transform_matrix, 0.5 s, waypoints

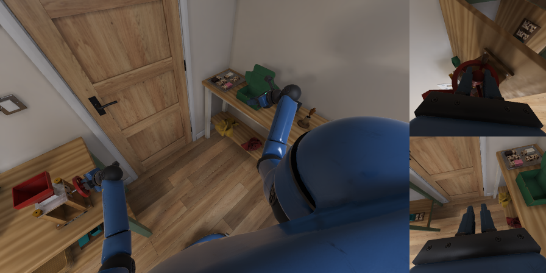R 573 -584 293, 75 15 -64, 21 -98 1, 17. L 618 303 124, 46 67 -58, -70 -13 -70, 26. Base. Camera 98 -37 832, 55 -30 -78, -48 -88 0
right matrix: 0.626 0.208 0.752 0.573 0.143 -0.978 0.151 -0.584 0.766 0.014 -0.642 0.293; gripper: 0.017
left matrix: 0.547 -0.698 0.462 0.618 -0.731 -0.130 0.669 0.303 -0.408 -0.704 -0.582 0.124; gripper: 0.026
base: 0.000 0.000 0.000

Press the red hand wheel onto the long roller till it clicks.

right matrix: 0.626 0.208 0.752 0.572 0.144 -0.978 0.150 -0.583 0.767 0.014 -0.642 0.294
left matrix: 0.548 -0.696 0.464 0.613 -0.728 -0.124 0.674 0.319 -0.411 -0.708 -0.575 0.124; gripper: 0.013
